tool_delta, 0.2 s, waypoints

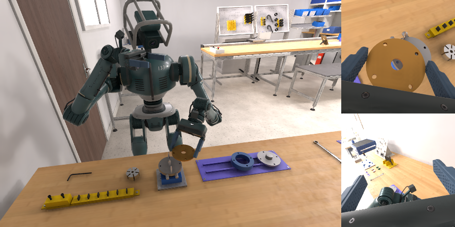R -66 135 650, 90 7 -42, -42 0 -91, 110. L 34 466 533, -42 64 -64, -84 -1 54, 95. Base. Camera 604, -2 48 87, 100 4 0

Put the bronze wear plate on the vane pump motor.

R500500500 L516522522501500501490
